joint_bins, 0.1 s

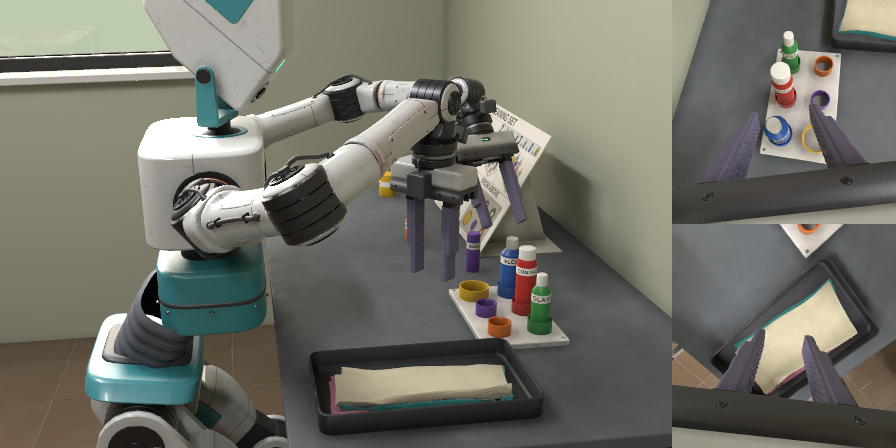R joints 129 62 -103 109 -66 104 7, 388 -306 182, 0 0 -100, 64 -77 0, 48. L joints 105 17 -93 67 -62 65 -26, 585 -50 166, 16 -55 -82, -97 -26 -1, 63. Torso joints 215. Base. Camera 105 -1472 654, 11 94 -32, 99 -12 -2

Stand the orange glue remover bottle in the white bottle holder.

129 130 129 132 129 129 131 95 129 143 126 144 125 126 134 134 128 128 128 128
